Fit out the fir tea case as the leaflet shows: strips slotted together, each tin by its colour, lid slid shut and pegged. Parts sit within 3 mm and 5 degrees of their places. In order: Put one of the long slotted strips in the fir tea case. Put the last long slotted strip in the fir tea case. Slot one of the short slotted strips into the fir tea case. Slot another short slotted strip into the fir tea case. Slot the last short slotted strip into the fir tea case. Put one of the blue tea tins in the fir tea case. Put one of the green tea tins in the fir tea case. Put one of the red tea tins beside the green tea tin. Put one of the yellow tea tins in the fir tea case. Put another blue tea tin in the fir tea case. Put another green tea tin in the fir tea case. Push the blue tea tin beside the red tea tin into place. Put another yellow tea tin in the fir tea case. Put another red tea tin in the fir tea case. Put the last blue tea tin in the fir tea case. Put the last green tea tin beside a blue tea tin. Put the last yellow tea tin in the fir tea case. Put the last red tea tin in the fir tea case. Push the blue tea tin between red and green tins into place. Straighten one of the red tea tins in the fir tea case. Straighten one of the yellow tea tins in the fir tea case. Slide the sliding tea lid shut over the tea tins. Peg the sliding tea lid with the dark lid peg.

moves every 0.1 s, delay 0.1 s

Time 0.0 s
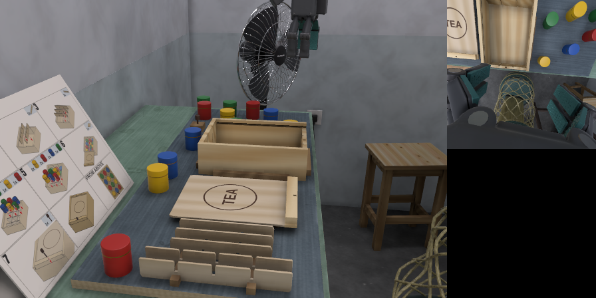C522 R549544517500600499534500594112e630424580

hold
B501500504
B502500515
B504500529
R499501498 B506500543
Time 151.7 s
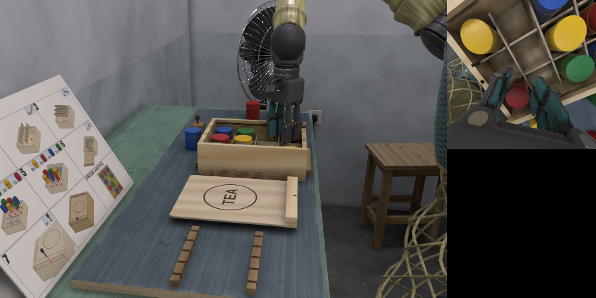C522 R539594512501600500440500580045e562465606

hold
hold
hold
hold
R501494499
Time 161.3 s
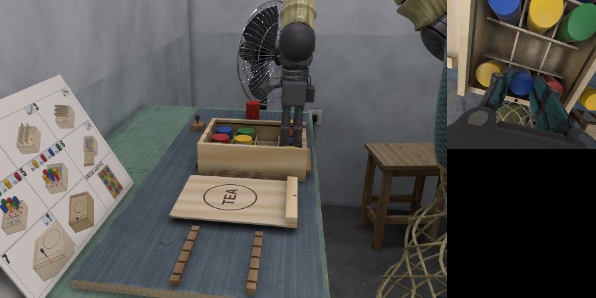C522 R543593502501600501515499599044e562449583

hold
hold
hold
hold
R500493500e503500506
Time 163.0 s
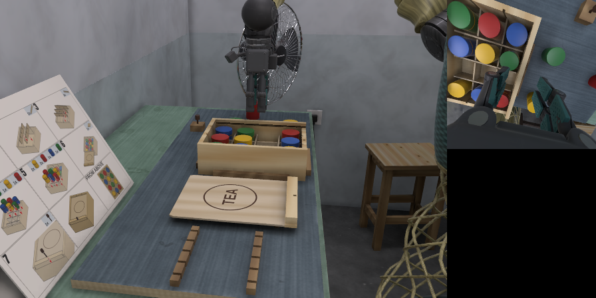C522 R521579531501600500515500599057e577457616

R474508536e503515517
R482512525
R489513514
R495510506
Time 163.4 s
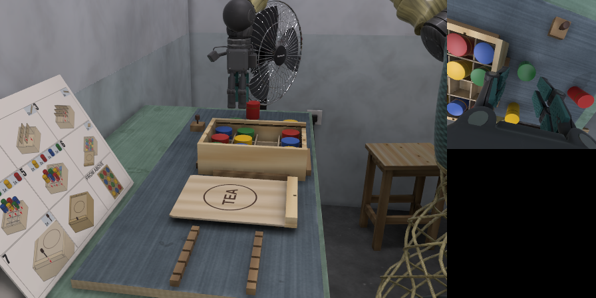C522 R510583546501600499515500599057e579464624

R498506502
R500503500500500501500
hold
hold
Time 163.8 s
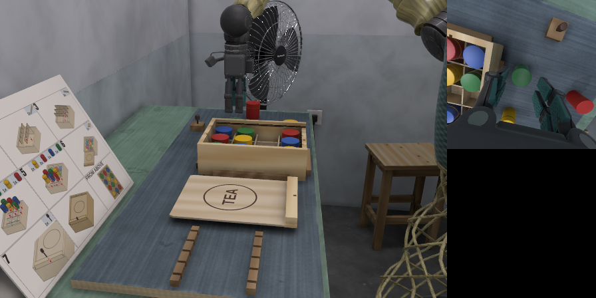C522 R509586548500600500515500599057e578465624

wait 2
R500504500
R500509500
R500515500
R500519500e491508498
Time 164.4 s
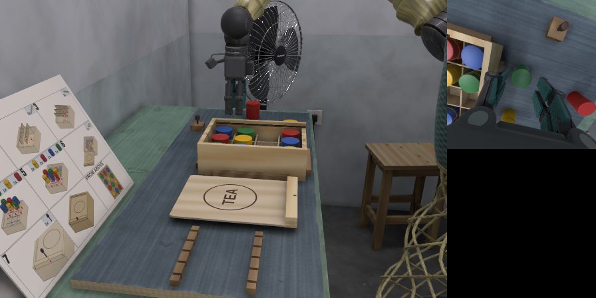C522 R509588548500600500515500599057e577466624

R500517500e492508499
R500513500e494506499
R500508499
R501505499
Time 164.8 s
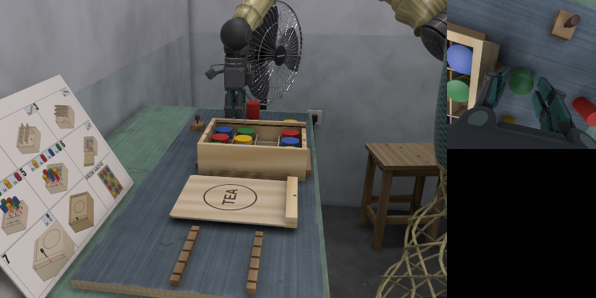C522 R509595548500600500515500599057e573468623

hold
hold
R500500500500500500460
R500500500500500500460
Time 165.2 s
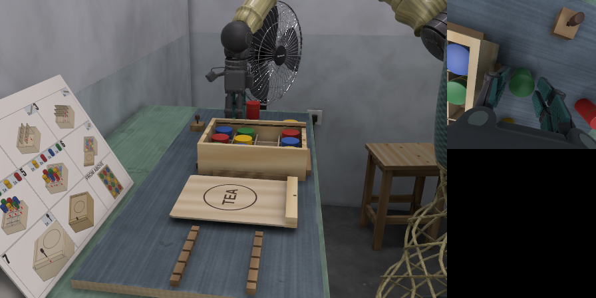C522 R509597548500600500515500599057e573469623

R500500500500500500460
R500500499500500500490
R500500499500500500490
R500499499500500500490
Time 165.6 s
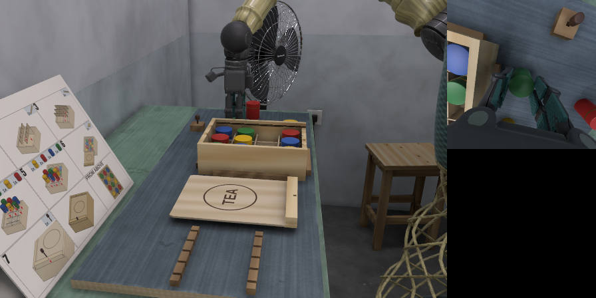C522 R509597548500600500515500599044e573469623

hold
hold
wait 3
R501494500
R501486500
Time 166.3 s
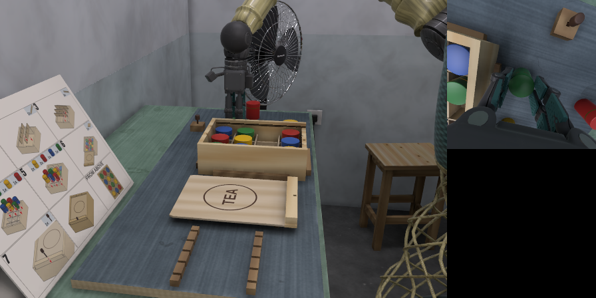C522 R509597548500600500515500599044e573469622

R501474500
R501465499e515490506
R502459496e516489505
R503459492e514486500
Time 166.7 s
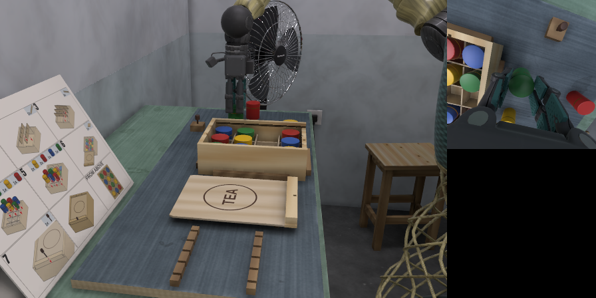C522 R509584548500600500515500599044e578465624

R508465478e507483491
R514474464e499481481
R518486454e491481472
R520494451e487483469
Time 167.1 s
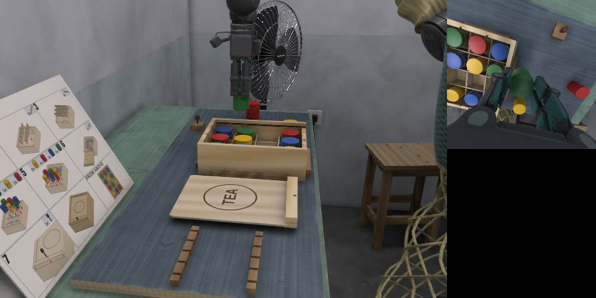C522 R513571537500600500515500599044e581458621

R520499451500500499500e485484467
R520501451e484486465
R519502453e484488465
R518504457e486490467
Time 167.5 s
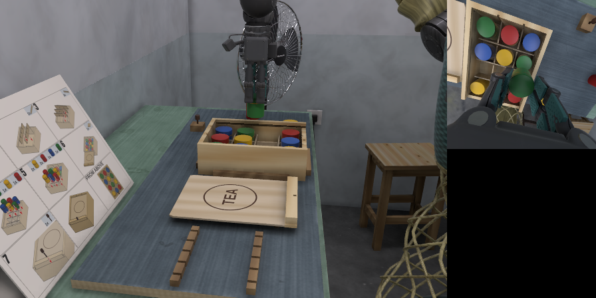C522 R522570516501600501515499599044e575450606

R514506467e488494474
R508507479
R504507490
R502506496
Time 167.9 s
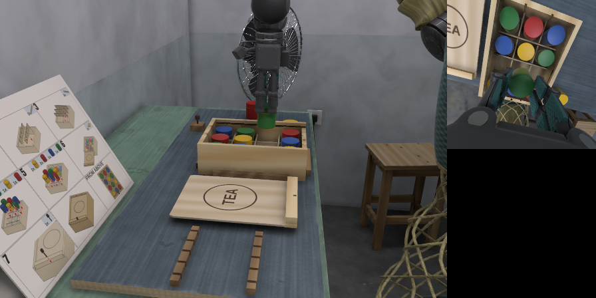C522 R527573504501600501515499599044e570447593

hold
hold
hold
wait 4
R500506500
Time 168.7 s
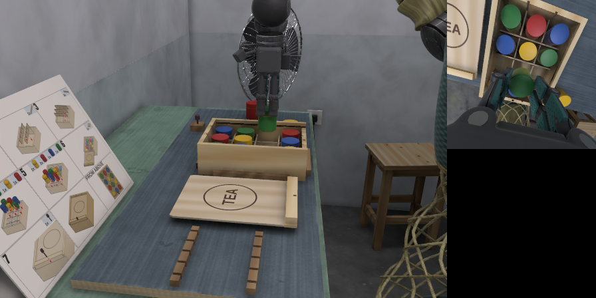C522 R527574504501600500515499599044e569447592

R500513500
R500521500e490507495
R500527499e486510493
R501530500e485510490
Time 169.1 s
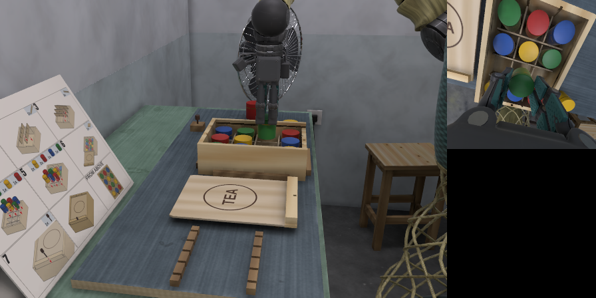C522 R527581504501600501515499599044e567449591

R500529499e486509489
R500523500e489507491
R500515500e492505494
R501509500
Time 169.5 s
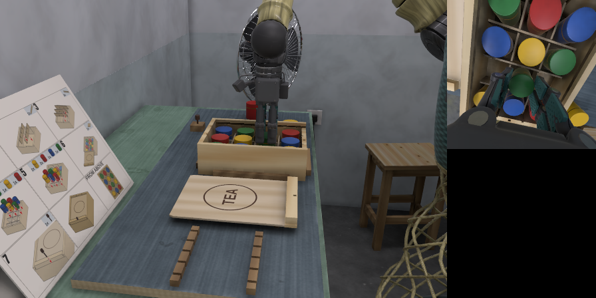C522 R527592504501600501515499599044e560453586

R501506500
hold
hold
hold
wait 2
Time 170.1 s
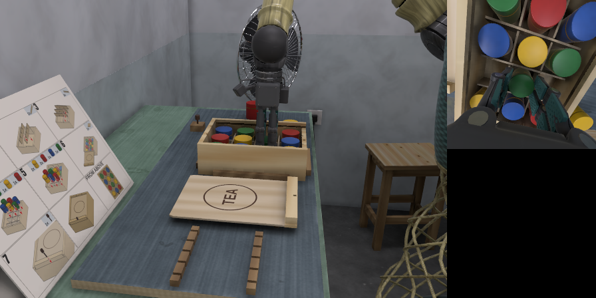C522 R528595504501600500515500599044e559454585

R499501500
hold
R500501500
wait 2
R500501500500500500510
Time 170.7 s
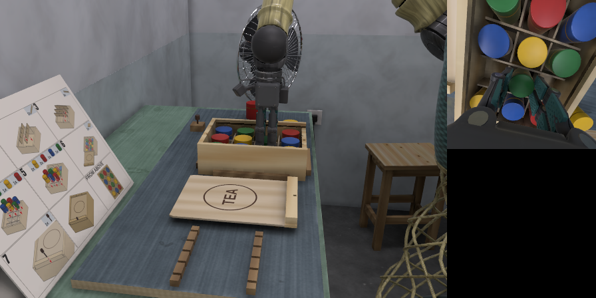C522 R528595504501600500515500599044e559454585

R500501500500500500506
hold
hold
hold
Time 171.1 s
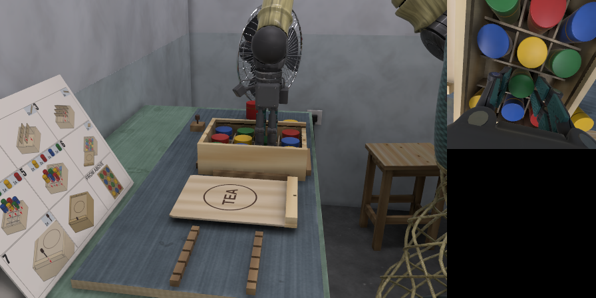C522 R528595504501600500515500599050e559454585

hold
R500494500
R501487500
R501479499e510494509
R501474501500499500507e513493513
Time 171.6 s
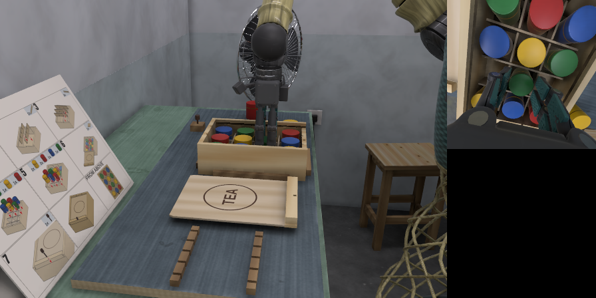C522 R527592504501600500515500599050e560453586

R505475509500494500500e517494521
R510478518500490500500e520498530
R514486525500486500500e520503535
R516493529500483499500e520507537
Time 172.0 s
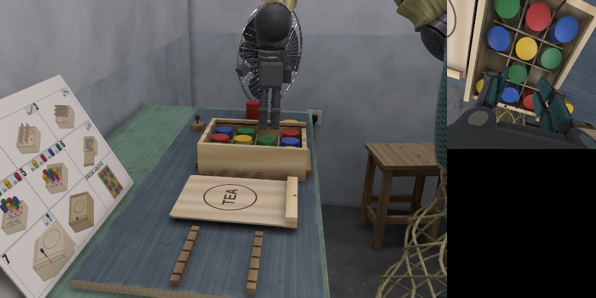C522 R530582508500600500507500600057e568450595

R516497531501483499500e519510538
R516499530501483500500e519512537
R517500530501482500500e521513537
R517500530501482500500
